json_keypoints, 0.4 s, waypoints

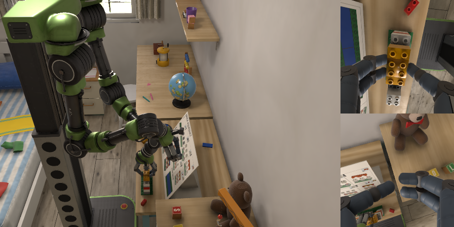R 455 -285 413, 50 -18 -85, -23 -97 7, 6, tips 0 -12 129, 12 11 130, -12 11 131. L 315 -107 114, 4 -1 -100, -100 1 -4, 25, tips 0 21 144, 12 -21 146, -12 -21 146. Base. Camera 320 -1161 1305, 8 79 -61, 100 -9 2
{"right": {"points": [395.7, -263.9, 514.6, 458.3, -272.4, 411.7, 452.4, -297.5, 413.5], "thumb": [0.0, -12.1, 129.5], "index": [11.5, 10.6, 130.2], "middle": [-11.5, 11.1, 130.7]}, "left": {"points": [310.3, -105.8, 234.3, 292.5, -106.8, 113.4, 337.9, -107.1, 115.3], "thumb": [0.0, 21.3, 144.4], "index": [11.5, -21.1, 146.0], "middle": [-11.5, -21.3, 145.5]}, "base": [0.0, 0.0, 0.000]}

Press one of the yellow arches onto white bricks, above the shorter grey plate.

{"right": {"points": [395.9, -263.4, 514.4, 458.6, -271.8, 411.6, 452.6, -297.3, 413.3], "thumb": [0.0, -12.1, 129.8], "index": [11.5, 11.2, 130.6], "middle": [-11.5, 11.4, 130.9]}, "left": {"points": [308.3, -102.9, 224.3, 298.2, -104.6, 103.7, 328.6, -105.0, 105.0], "thumb": [0.0, -1.8, 134.3], "index": [11.5, -1.9, 139.6], "middle": [-11.5, -3.2, 139.1]}, "base": [0.4, 0.3, 0.000]}
